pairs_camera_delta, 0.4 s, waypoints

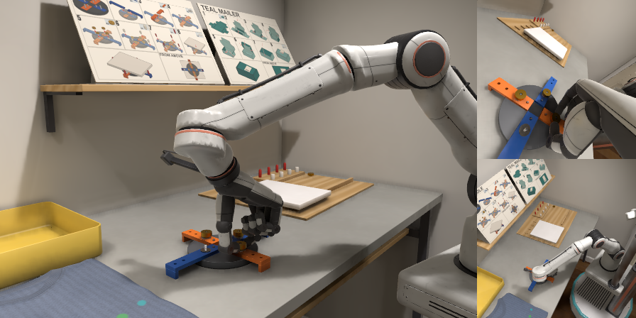R 10 193 820, 0 98 17, 67 -13 73, 9, tips 24 44 155, 25 85 157, 9 63 99, -14 58 88, -31 58 79. Base. Camera 358, 0 -98 -18

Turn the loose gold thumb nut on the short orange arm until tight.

position x=-1 y=+0 z=+1 rotation rx=+0.0 ry=+0.0 rz=+0.0 grip=+6 thumb thumb_x=-8 thumb_y=-3 thumb_z=+0 index index_x=+8 index_y=+4 index_z=+0 middle middle_x=+0 middle_y=+0 middle_z=+0 ring ring_x=+0 ring_y=+0 ring_z=+0 little little_x=+0 little_y=+0 little_z=+0 | base forward=+0 left=+0 turn_left=+0.0
